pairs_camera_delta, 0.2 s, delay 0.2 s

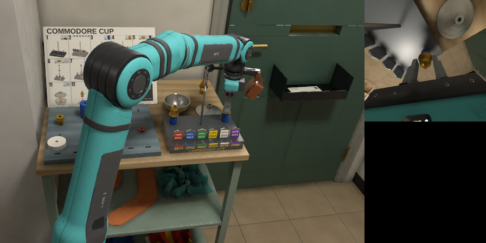R 162 -55 1358, -9 82 57, 15 -55 82, 34. Camera 1590, 8 -82 -57

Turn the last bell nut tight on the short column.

position x=+0 y=+0 z=+0 rotation rx=-2.0 ry=+18.9 rz=+13.1 grip=-7
